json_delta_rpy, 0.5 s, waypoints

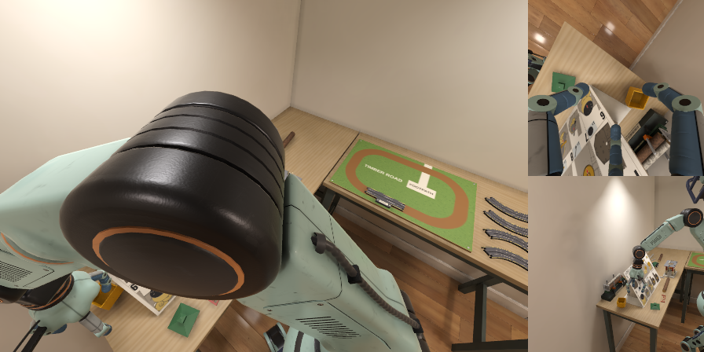R 276 476 194, -1 17 -98, 86 51 8, 86, tips 0 -51 146, 44 25 147, -44 25 147. Base. Camera 41 174 719, 59 -31 -74, -46 -89 0

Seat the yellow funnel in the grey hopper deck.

{"arm": {"position": {"x": 63.5, "y": 57.2, "z": -70.0}, "rotation": {"roll": -9.3, "pitch": -0.7, "yaw": 12.2}, "grip": 0.61, "thumb": {"thumb_x": 0.0, "thumb_y": 0.3, "thumb_z": 0.3}, "index": {"index_x": 0.3, "index_y": 0.1, "index_z": 0.0}, "middle": {"middle_x": -0.3, "middle_y": 0.1, "middle_z": 0.0}}, "base": {"forward": -0.2, "left": 0.3, "turn_left": 0.0}}
